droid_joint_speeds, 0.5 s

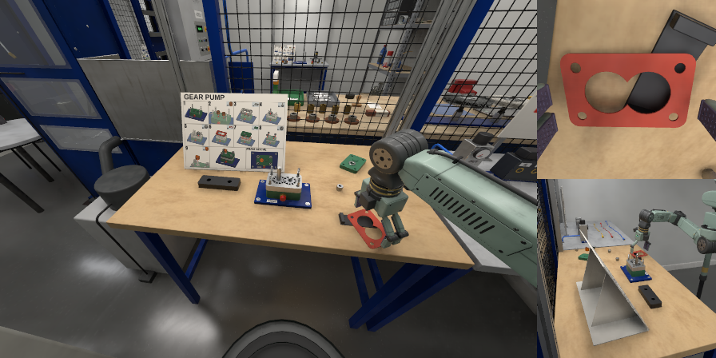R joints 89 103 -74 121 98 -98 -81, 602 -214 880, 10 -18 -98, 91 42 2, 120. Torso joints 555. Base. Camera 240 16 1295, 76 14 -63, 18 -98 0

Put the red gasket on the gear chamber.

[0.03, -0.07, -0.06, 0.08, -0.11, 0.07, 0.02, 0.00, 0.000, 0.000, 0.000, 0.000]
